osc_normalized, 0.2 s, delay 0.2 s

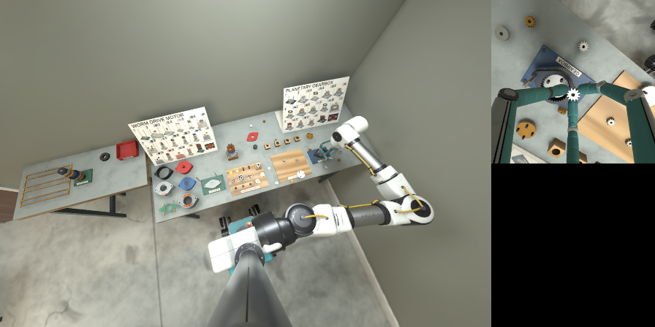R 316 -616 100, 1 0 -100, -5 100 0, 16, tips 0 -14 199, 13 7 199, -12 7 200. Base. Camera 84 -30 1010, 34 -11 -93, -33 -94 -1

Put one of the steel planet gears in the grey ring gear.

[0.067, -0.031, -0.091, 0.000, 0.000, 0.000, 0.99, 0.000, 0.000, 0.000, 0.000, 0.000, 0.000, 0.000, 0.000, 0.000, 0.000, 0.000, 0.000]
